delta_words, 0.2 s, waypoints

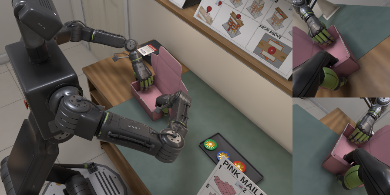R 66 1071 936, -3 100 5, -50 -6 87, 10, tips 16 35 122, 22 59 124, 5 60 124, -12 60 120, -28 59 109. L -36 1073 1115, 3 100 -4, -50 5 86, 7, tips 15 -34 124, 21 -56 125, 4 -56 124, -13 -60 121, -28 -63 109. Base. Camera 1893, -1 72 70, 100 1 0

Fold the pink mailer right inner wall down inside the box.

R left 1 down 9 tipaway 0 close 9t502521491i498485493m500494497r500498499l500499500 L up 43 near 1 tipaway 0 open 7t500504500i500495500m500495500r500495500l500495500 B500500500
